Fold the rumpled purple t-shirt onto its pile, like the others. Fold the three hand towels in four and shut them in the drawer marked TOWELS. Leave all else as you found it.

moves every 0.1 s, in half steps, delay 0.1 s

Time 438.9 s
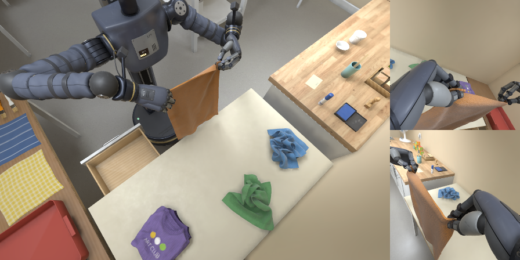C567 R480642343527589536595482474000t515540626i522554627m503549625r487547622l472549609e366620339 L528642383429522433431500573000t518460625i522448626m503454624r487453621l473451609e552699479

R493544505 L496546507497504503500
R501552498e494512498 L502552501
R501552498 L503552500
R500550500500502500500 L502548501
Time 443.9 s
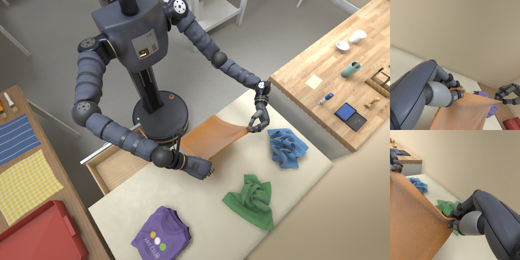C567 R520690292538590520587472458000t515540626i522554627m503549625r487547622l472549609e409646327 L569691333426517435434500575000t518460625i522448626m503454624r487453621l473451609e540702444

R514516480 L515516481
R513514485500500497500 L514514483
R509510486 L510510488
R506508492498500499500 L506506492
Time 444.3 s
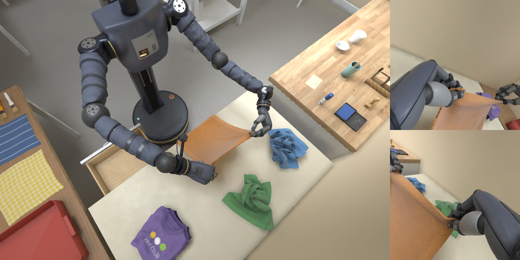C567 R523694288539590520586471458000t515540626i522554627m503549625r487547622l472549609e415652328 L573694328426517435434500575000t518460625i522448626m503454624r487453621l473451609e540696437

R503502497
hold
L502500501
hold
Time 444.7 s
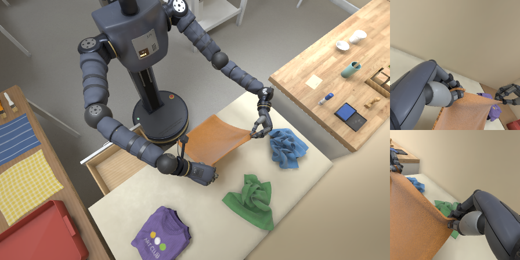C567 R524694288540590519586471459000t515540626i522554627m503549625r487547622l472549609e416653328 L573695328426517435434500575000t518460625i522448626m503454624r487453621l473451609e540696436

hold
hold
hold
hold
hold
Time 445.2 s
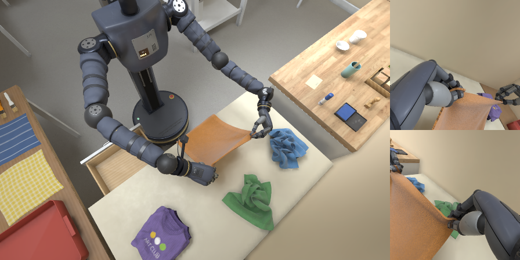C567 R524694288540590519586471458000t515540626i522554627m503549625r487547622l472549609e416653328 L573695328426517435434500575000t518460625i522448626m503454624r487453621l473451609e540695436

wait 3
R500496497 L503496500
R501492496498500499500 L504492498
R504488495500500497500 L503486497
R504486495500500497500 L504486495
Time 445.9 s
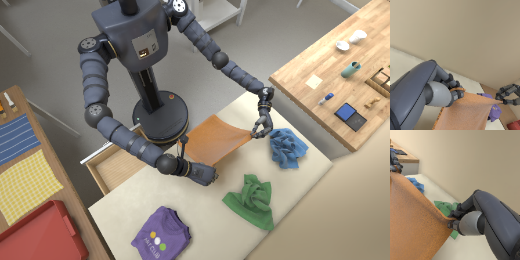C567 R524693287540590518586470459000t515540626i522554627m503549625r487547622l472549609e416652329 L574694328426517435434500575000t518460625i522448626m503454624r487453621l473451609e540695436

R502488494500500497500 L504484495
R502486494498500496500 L505486497
R503490497 L505490497
R503492497 L503492497
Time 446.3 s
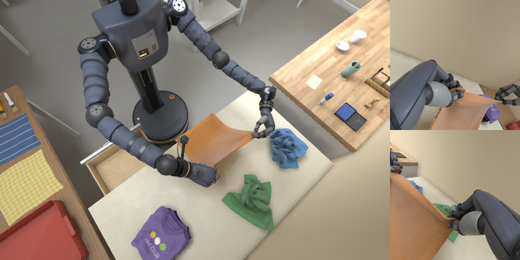C567 R525690286542589518585468459000t515540626i522554627m503549625r487547622l472549609e417653329 L574691327426517435434500575000t518460625i522448626m503454624r487453621l473451609e540692435

hold
R498498499
hold
hold
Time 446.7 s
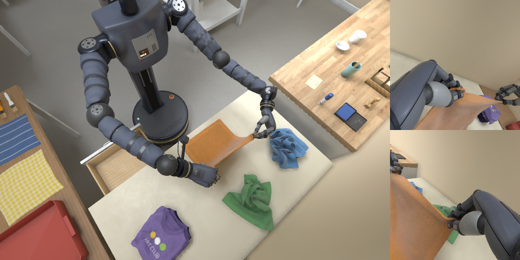C567 R525690286542589518585468459000t515540626i522554627m503549625r487547622l472549609e417652329 L575690326426517435434500575000t518460625i522448626m503454624r487453621l473451609e541691434

hold
hold
hold
hold
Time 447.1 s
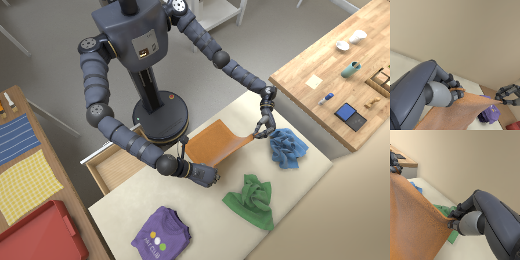C567 R525690286542589518585468459000t515540626i522554627m503549625r487547622l472549609e417652329 L575690326426517435434500575000t518460625i522448626m503454624r487453621l473451609e541691434

hold
hold
hold
hold
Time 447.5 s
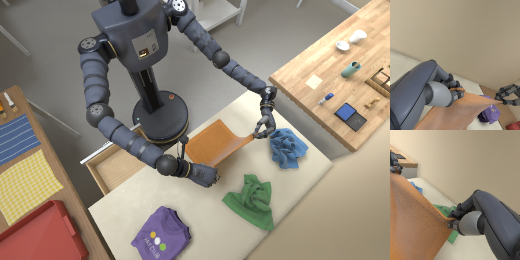C567 R525690286542589518585468459000t515540626i522554627m503549625r487547622l472549609e417652329 L575690326426517435434500575000t518460625i522448626m503454624r487453621l473451609e541691434

hold
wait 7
R499510502498500499500e496500499 L500510503
R499522504e493502499 L502522504
R495534509497500497500 L501534506
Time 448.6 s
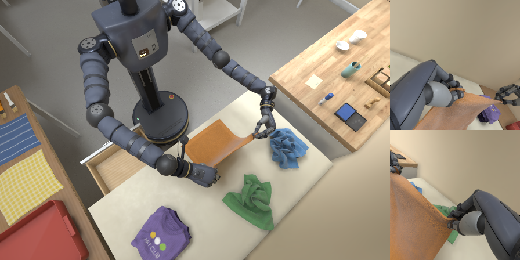C567 R525690286543589517585467459000t515540626i522554627m503549625r487547622l472549609e417652329 L575691326426517435434500575000t518460625i522448626m503454624r487453621l473451609e540691434

R493540512497500497500 L501540508498500499500
R490542515497502497500 L497542513498500496500
R486538520494502498500 L492538516498502493500
R481528526493504496500 L488528524495502488500
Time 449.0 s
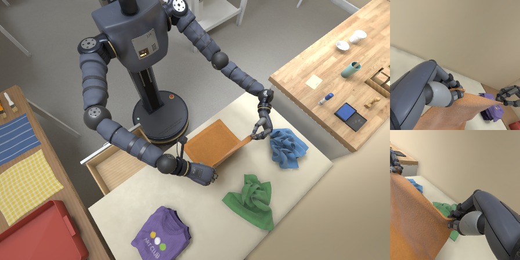C567 R524700289544588514584464459000t515540626i522554627m503549625r487547622l472549609e411656327 L574700328426518435434502575000t518460625i522448626m503454624r487453621l473451609e539696436

R477520531491506495500 L483520530491504482500
R474514535493504496500 L476514535490506481500
R472512537494504498500 L475510537490506481500
R474510535494504498500 L475510537490506481500
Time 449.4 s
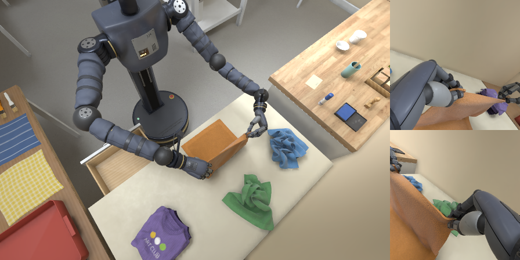C567 R519704295547588508582460458000t515540626i522554627m503549625r487547622l472549609e404649326 L570705334427523436438515577000t518460625i522448626m503454624r487453621l473451609e536705443

R474510535494504498500 L475510537491504482500
R474512535494504498500e504430514 L475510537491504482500
R474514535494504498500e509442515 L475512537491506482500
R472518534493504496500 L476514535491508480500
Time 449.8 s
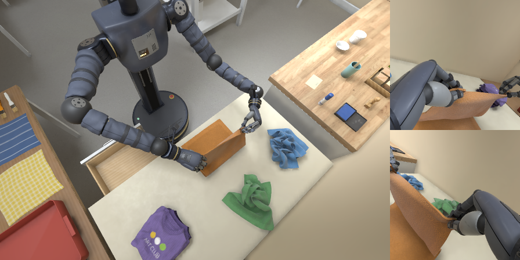C567 R514706302549587503579456458000t515540626i522554627m503549625r487547622l472549609e404638328 L565707341428528436442526577000t518460625i522448626m503454624r487453621l473451609e534712449

R472522531493504496500 L478518533489510478500
R476524529494504498500e496492502 L477522531489512475500
R476526529494504498500e487512494 L477524531489514475500
R476528529494504498500e485516493 L480524530489514476500
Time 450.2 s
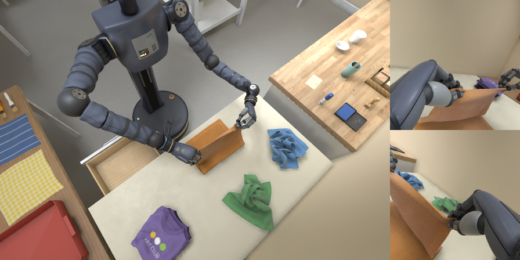C567 R509711309552586496577452457000t515540626i522554627m503549625r487547622l472549609e405632330 L560711348429535439453541578000t518459625i522448626m503454624r487453621l473451609e531717454

R477530528493504496500e489516494 L480526530489512476500
R480530528493504496500e491524492 L482528529488512477500
R480532528494504495500e485532490 L482530529489514476500
R480532528494504495500e480538489 L483528527489514476500
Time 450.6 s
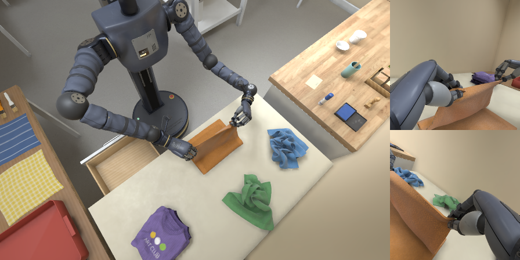C567 R504717315553584490574448457000t515540626i522554627m503549625r487547622l472549609e403635329 L555717354430542442468554578000t517459625i522448626m502453624r487453621l473451609e529720457

R478532526494504498500e480546489 L483530527489514476500
R480532525493504496500e482548490 L483530527488516477500m503509495
R481532526493504496500e481552492 L484530526488518477500
R483534524493506496500e482556493 L484532526488518477500
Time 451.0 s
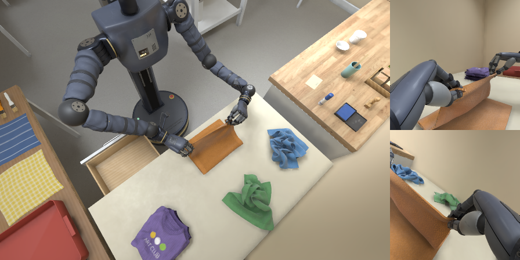C567 R500724320555582484571444458000t515540626i522554627m503549625r487547622l472549609e399644327 L551724360433549445487565575000t517458625i522448626m502452625r487453621l473451609e527721459

R483534524491506495500e484556494 L484532526488518477500
R483534524491506495500e484562497 L484532526487520479500e500496500
R483536524491508495500e484564500 L485532524487520479500e510494498
R485536519491508495500e483564502 L486532520488520477500
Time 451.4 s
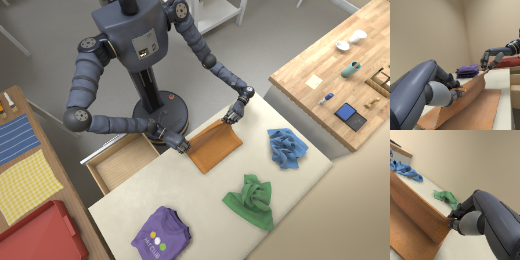C567 R496731326557579477567439458000t515540626i522554627m503549625r487547622l472549609e396656325 L547731365434555449507573568000t516458624i523448626m502452625r487453621l473451609e527721459

R487534515491506495500e483562504 L489532520488520477500
R489534514493506496500e488562508 L492532516487520479500
R491532511493508496500e490560510 L494530513487522479500
R494532508491508495500e491558511 L494530511488522480500
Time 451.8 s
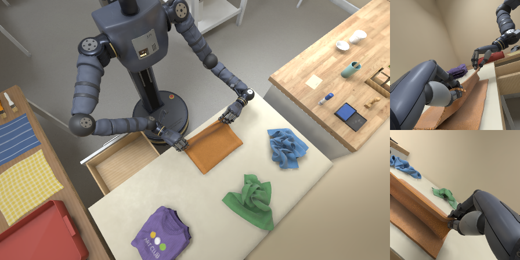C567 R493739330557576469563435458000t515540626i522554627m503549625r487547622l472549609e393669326 L544739369436560452528576558000t516458624i523448626m502451626r487453621l473451609e529720458

R495532506493506496500e491556514 L496528507488522480500
R496530505493506496500e494548513 L498526506488520483500
R496526502493506496500e500540513 L498522506490518484500
R499520502495504496500e502530510 L497518503493516486500
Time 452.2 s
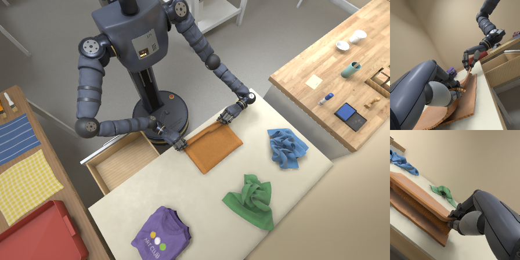C567 R492745331557573462559431458000t515540626i522554627m503549625r487547622l472549609e392680329 L543745371438565456547576545000t515458624i523448626m501450626r487453621l473451609e532715452

R500514500497504497500 L500514503495512491500
hold
hold
hold
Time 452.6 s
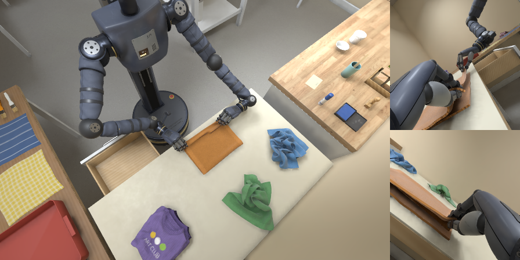C567 R492748331557571458557429459000t515540626i522554627m503549625r487547622l472549609e393684330 L543748371439567458555575538000t515458624i523448626m501450626r487453621l473451609e534711448

hold
R502494494502498501500 L503494497505496504500
R505486491503496503500 L505486494508490509500
R505478488506494502500 L509478492509484515500
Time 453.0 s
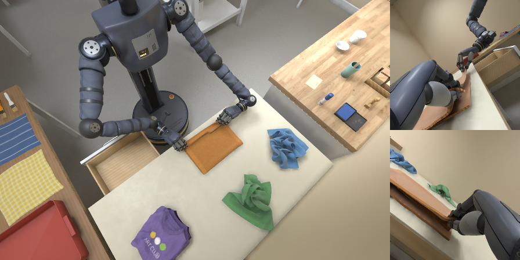C567 R492748331557571459558430459000t515540626i522554627m503549625r487547622l472549609e393684330 L543748371438567458554575539000t515458624i523448626m501450626r487453621l473451609e534711448

R506472487507494504500 L509472492512480517500
R507468485507494504500 L508470491515478520500
R507468485507494504500 L508470491515478520500
R507466488507494504500 L508468494512480520500
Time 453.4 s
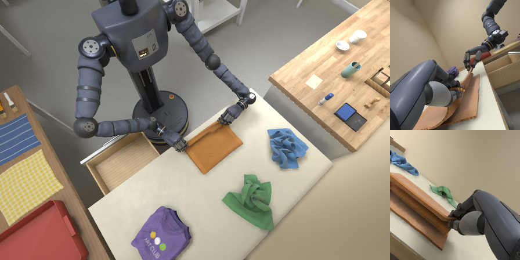C567 R493743329557574465561433458000t515540626i522554627m503549625r487547622l472549609e390678328 L544743369436563455539576552000t515458624i523448626m501450626r487453621l473451609e532716453

R506464489507494504500 L508466494512480520500
R503464490509492505500 L505466494515478520500
R503462490509492505500 L504464495515478520500
R503460490507492504500 L504462498513480521500
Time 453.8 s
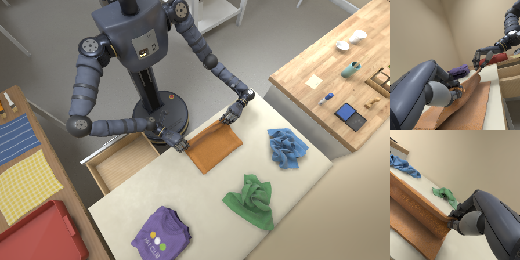C567 R494736328556578472565437457000t515540626i522554627m503549625r487547622l472549609e387671327 L545736367435558451519575563000t515458624i523448626m501450626r487453621l473451609e528721458

R504460493507492504500 L504462498514482524500
R502458494509492505500e487458497 L504462498514482524500
R502458494512492505500e487452497 L504460498514484524500
R502456494512490505500 L503458500512484526500
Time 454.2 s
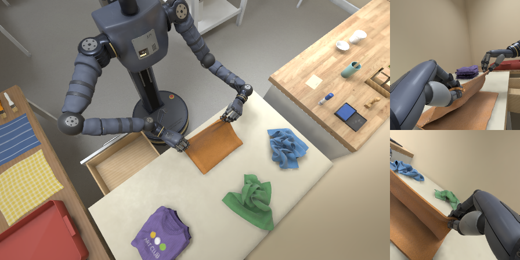C567 R495728326555581480569442457000t515540626i522554627m503549625r487547622l472549609e384664326 L546728366432552448498570572000t515458624i523448626m501450626r487453621l473451609e525724464

R502454494509490505500 L503458500512484526500
R502454494509490505500e506428502 L501458498514486524500e501504524
R504452495511492506500e520406504 L501454498514486524500e504500524
R504450495511492506500e518406510 L503454500514486524500e502500523
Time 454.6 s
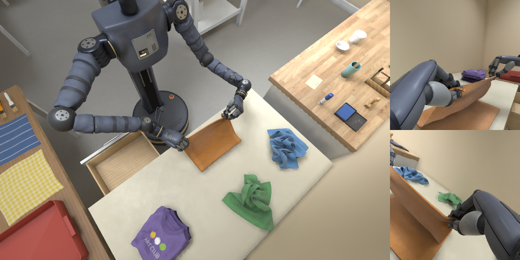C567 R495719326553584490574448458000t515540626i522554627m503549625r487547622l472549609e383652326 L546718366429544445477560577000t515458624i523448626m501450626r487453621l473451609e524726468

R501450496511490506500e511418515 L502454501514484524500e503500521
R499448494509490505500e506428518 L500450500512484526500e506500521
R500446497509492505500e503436518 L500448500512486526500e511496522
R500444497511492506500e499440520 L500446500514486524500
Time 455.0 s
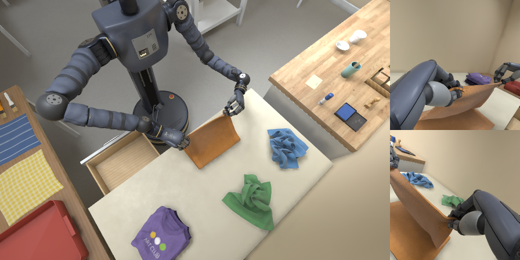C567 R496708325550587500579454459000t515540626i522554627m503550625r487547622l472549609e386634329 L546708365428537441459546579000t515458624i523448626m501450626r487453621l473451609e525726473

R501438498512490507500e497442523 L500442503514488524500
R499430502512488507500e491442526 L496434505512490523500
R493424505512488510500 L492426509509494520500
R491420508512488510500 L488422511509496518500
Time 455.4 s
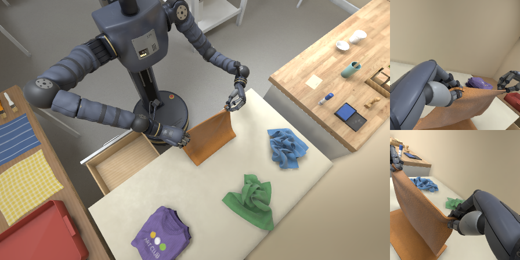C567 R496695325546588511584462461000t515540626i522554627m503550625r487547622l472549609e385621334 L546695366428530438445529578000t516458624i523447626m501450626r487453621l473451609e530723476

R490422512511488509500e475470521 L487424515509496518500
R487424515511490509500e470482514 L485424519507496516500
R485424516511490509500e468492510 L484424520507496516500
R485424519512488507500e469500506 L479424522509496515500
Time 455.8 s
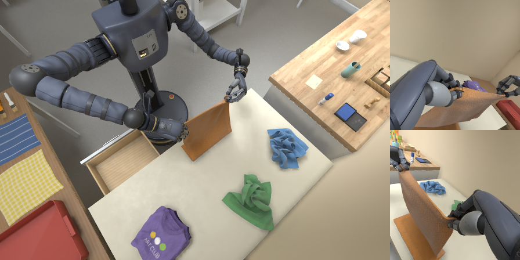C567 R493678328538590522589471466000t515540626i522554627m503549625r487547622l472549609e380614339 L543678369426525437439517578000t516458624i523447626m501450626r487453621l473451609e536718478

R482424522512488507500e473508501 L480426525509496515500
R481426523511490509500e477512499 L478428526509496518500
R480428525511490509500e481514498 L477428528507496516500
R476430529508492506500e477512499 L475430531504498511500
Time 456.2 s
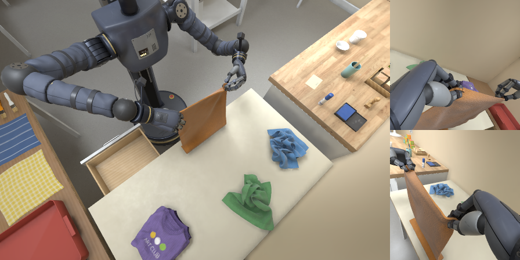C567 R489662333530590532593479471000t515540626i522554627m503549625r487547622l472549609e374614340 L538662374426520436435505576000t516458624i523447626m501450626r487453621l473451609e542712479

R471434536e471510504 L472434537
R468442539e468512505 L470442540
R468452539e469514503 L470452537
R476464529e476508504 L476462529
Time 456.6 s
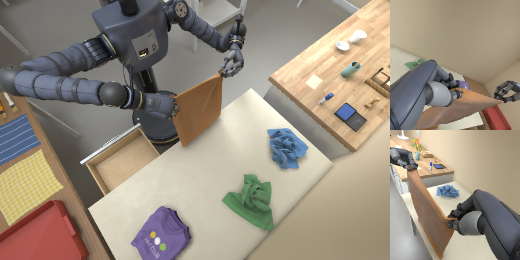C567 R483648340526590536595483473000t515540626i522554627m503549625r487547622l472549609e368617340 L532648381426518435434501575000t516458625i523447626m501450626r487453621l473451609e547706479

R482476522 L482476522
R493486512 L491486511
hold
R500500500 L502500501
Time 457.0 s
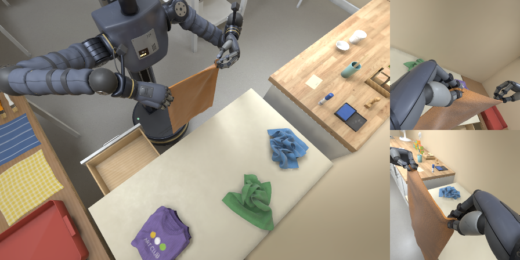C567 R479642345526590536595483473000t515540626i522554627m503549625r487547622l472549609e365617341 L528642386426518435434501575000t516458625i523447626m501450626r487453621l473451609e549703480

hold
hold
hold
hold
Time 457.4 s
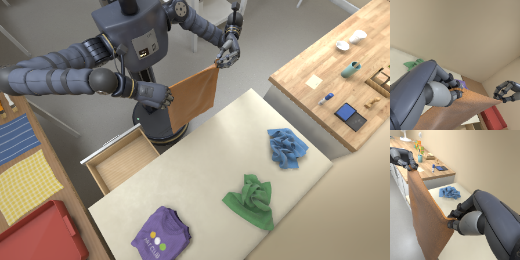C567 R479642345526590536595483473000t515540626i522554627m503549625r487547622l472549609e365618341 L528642386426518435435501576000t516458625i523447626m501450626r487453621l473451609e549703480

R500502500 L500502500
R499514502 L499514502
R497530503 L497530503
R496546505 L496546505
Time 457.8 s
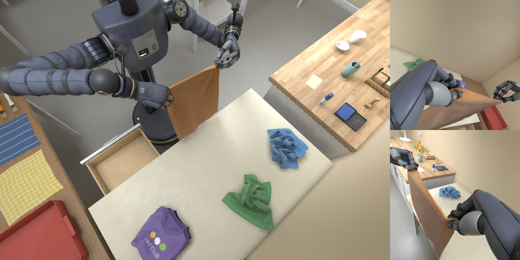C567 R479643346526590536595483473000t515540626i522554627m503549625r487547622l472549609e364618341 L528644386426518435435501576000t516458624i523447626m501450626r487453621l473451609e549703481

R495556506 L497556503
R496560505e491516495 L499562504502500501500
R497560503501500498500e495514496 L499562504
R500562503 L497562503
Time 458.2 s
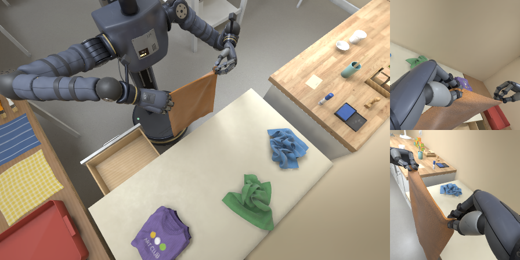C567 R478655347526589536595483473000t515540626i522554627m503549625r487547622l472549609e363622340 L528655387426518435434500575000t516458625i523447626m501450626r487453621l473451609e542711487

R499562502 L499562502
R499560502e499532486 L500560500
R500562500 L500560500e459530521
R503560497500502500500 L503560497501498498500
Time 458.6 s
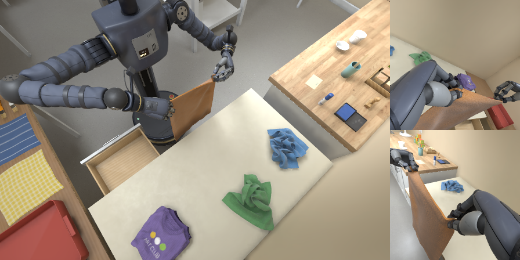C567 R478668347527589537595482473000t515540626i522554627m503549625r487547622l472549609e362627338 L527668387426518436435500576000t516458625i523447626m501450626r487453621l473451609e534718493

R506558492e507524488 L509560492501496498500
R513554485498502499500e515530484 L515554484504496498500
R520550475497504497500 L520550475504496498500
R527546468 L524546468503496497500
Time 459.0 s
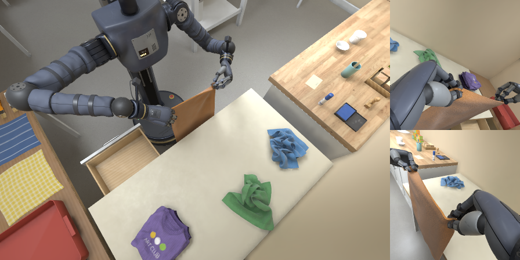C567 R480681345528589536594482472000t515540626i522554627m503549625r487547622l472549609e364633335 L529681385427519434433500574000t516458624i523447626m501450626r487453621l473451609e528722496

R528544466497502500500 L528544466
R529538464497504500500 L531538466503498497500
R530536463 L531536466503496497500
R529536462498502499500 L530536463
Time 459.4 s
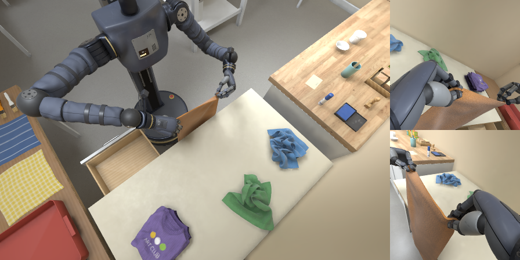C567 R486690338529590534594481470000t515540626i522554627m503549625r487547622l472549609e371636331 L535691378429521433432500573000t516458624i523447626m501450626r487453621l473451609e527724492

R529536462497502497500 L530536463501496498500
R529538462497504497500 L530536463503496497500
R530538463e534520489 L530538463504496498500
R529538464498504499500 L529538464504496498500
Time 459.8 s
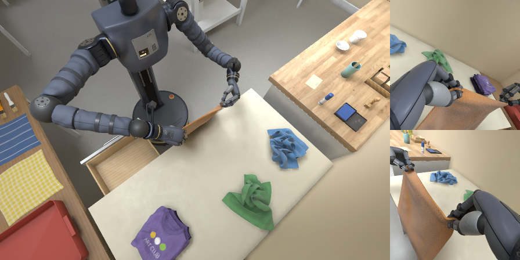C567 R492698330530590532593480469000t515540626i522554627m503549625r487547622l472549609e378641328 L542699370431523432430500571000t516458624i523447626m501450626r487453621l473451609e527724486

R529538464 L529540464504496495500
R529540464497504497500 L529538464504496495500
R528540463 L529538464505494497500
R529538464496504499500 L529538464505494497500
